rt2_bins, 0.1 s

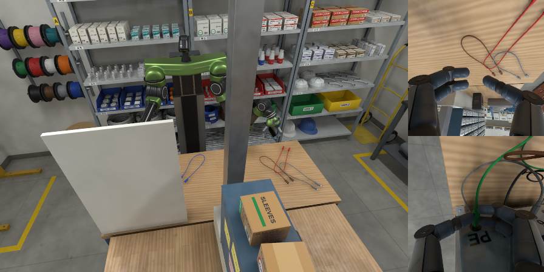R 736 -509 113, 10 25 -96, -12 96 24, 4, tips 0 -11 126, 12 11 130, -12 10 130. L 432 498 149, 47 -18 -86, 34 94 0, 21, tips 0 20 130, 12 -19 131, -12 -19 130. Base. Camera 1507 -76 1113, -77 9 -63, 14 99 -3

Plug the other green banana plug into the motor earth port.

0 130 128 128 128 128 128 255 128 129 127 128 128 128 128 127 128 128 128 128 128 128 128 212 128 128 128 128 128 128 128 128 128 128 128 128
